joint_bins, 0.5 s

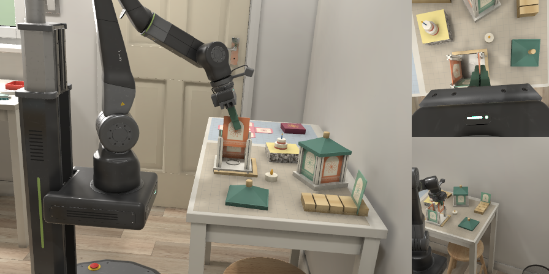R joints -22 2 116 -14 42 32, 420 41 154, 39 -1 -92, -2 -100 0, 1. Torso joints 307. Base. Camera 377 -1236 517, -4 95 -30, 100 6 6

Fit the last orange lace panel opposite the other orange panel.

129 154 152 108 80 151 0 128 128 128 128
